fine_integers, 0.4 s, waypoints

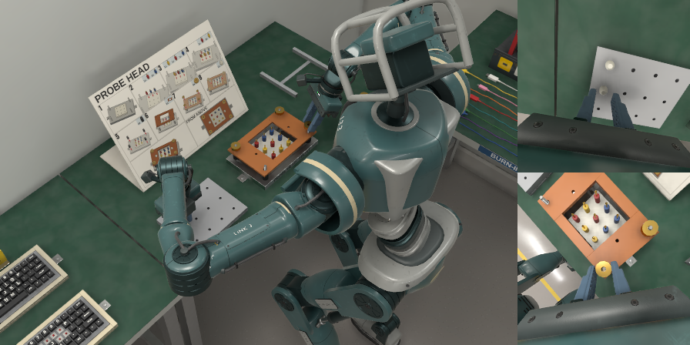R 317 -91 91, 18 33 -93, 87 -49 0, 27. L 361 360 53, 0 0 -100, 0 -100 0, 28. Base. Camera -385 871 1357, 43 -45 -78, -74 -68 -1
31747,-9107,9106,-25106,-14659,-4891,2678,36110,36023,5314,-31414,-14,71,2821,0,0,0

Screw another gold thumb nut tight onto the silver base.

31718,-9135,7626,-25103,-14662,-4891,0,36095,36010,5330,-31398,-7,74,2821,-16,12,1
